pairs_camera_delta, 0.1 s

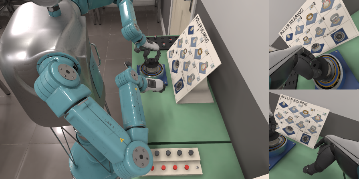R 85 2 880, 4 29 96, 100 -3 -3, 50, tips 15 3 124, 15 91 125, 6 44 74. L 93 -158 1042, 3 67 74, -94 27 -20, 28, tips 16 -24 124, 21 -68 125, 4 -67 125. Base. Camera 1637, -4 -66 -75

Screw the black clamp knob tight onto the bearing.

R: grip=-1 thumb thumb_x=+0 thumb_y=+0 thumb_z=+0 index index_x=+0 index_y=+0 index_z=+0 middle middle_x=+0 middle_y=+0 middle_z=+0 | L: position x=+2 y=+7 z=-1 rotation rx=+0.0 ry=-0.6 rz=-0.8 grip=-15 thumb thumb_x=+1 thumb_y=-17 thumb_z=-4 index index_x=+0 index_y=+10 index_z=-2 middle middle_x=+0 middle_y=+7 middle_z=-2
